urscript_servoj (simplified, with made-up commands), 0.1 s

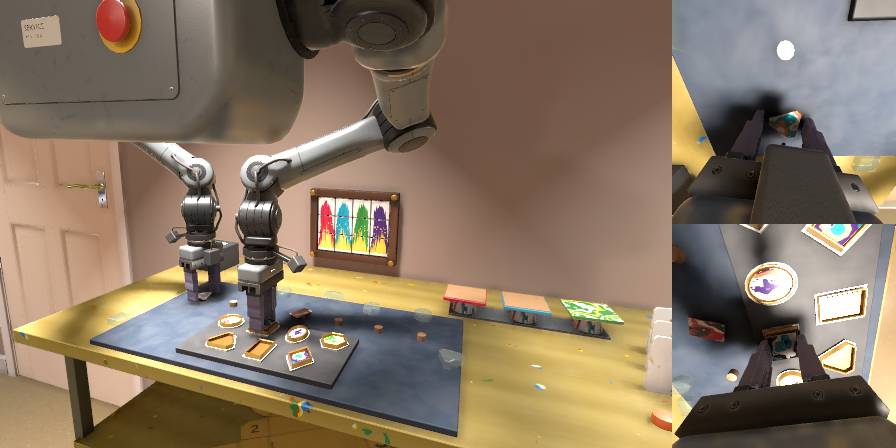R joints 73 0 -116 102 -68 -22 102, 271 30 46, 0 0 -100, -100 0 0, 36. L joints 81 46 -124 107 -53 -17 46, 375 257 32, 0 0 -100, -98 20 0, 55. Torso joints 664. Base. Camera -350 -341 387, 92 33 -20, 34 -94 2
right: servoj([1.2813, 0.0008, -2.0205, 1.7811, -1.1904, -0.3770, 1.7720])
right: rq_move(157)
left: servoj([1.4117, 0.7950, -2.1575, 1.8645, -0.9172, -0.2975, 0.7977])
left: rq_move(107)
set_torso([0.664])
set_base([0.000, 0.000, 0.0000])

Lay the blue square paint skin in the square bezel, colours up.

right: servoj([1.2801, 0.0013, -2.0190, 1.7807, -1.1920, -0.3776, 1.7783])
right: rq_move(138)
left: rq_move(150)
